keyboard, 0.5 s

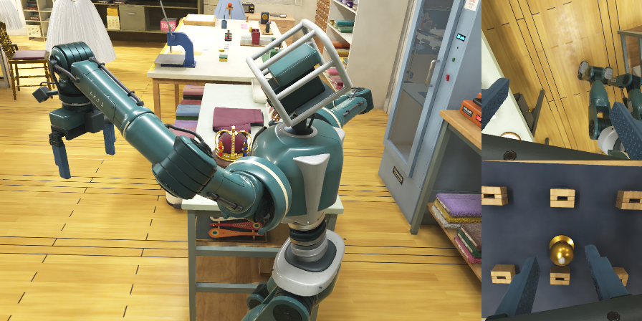R 249 811 1577, 0 100 0, -27 0 96, 50. L -298 413 725, 0 100 0, 48 0 88, 110. Base. Camera 870, 2 48 88, 100 -5 0

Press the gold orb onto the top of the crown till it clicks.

R> f22
